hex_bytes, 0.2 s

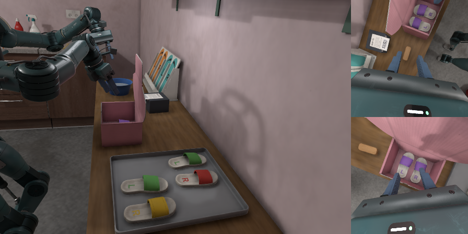R -235 323 924, 36 89 28, 76 -10 -65, 52. L -310 243 1153, 36 89 -28, -88 21 -44, 40. Base. Camera 517, 3 41 91, 100 -8 0

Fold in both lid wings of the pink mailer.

7ACA557688D681958F9578547338947D87F688BA23800800800
